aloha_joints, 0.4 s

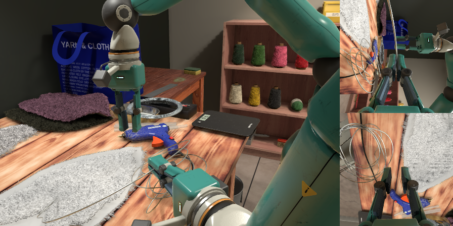R joints -10 42 78 -16 65 -52, 565 -130 191, -1 9 -100, 94 -35 -4, 19. L joints 12 47 125 -75 -70 -92, 506 34 182, 47 -88 0, 0 0 100, 0. Torso joints 523. Camera 504 452 446, -5 -93 -37, -100 6 -2
[0.214, 0.828, 2.180, -1.312, -1.222, -1.604, 0.00, -0.180, 0.728, 1.358, -0.284, 1.131, -0.902, 0.20, 0.523]

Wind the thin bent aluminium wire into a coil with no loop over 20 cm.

[0.214, 0.828, 2.180, -1.312, -1.223, -1.603, 0.00, -0.185, 0.668, 1.460, -0.208, 1.116, -0.063, 0.20, 0.523]
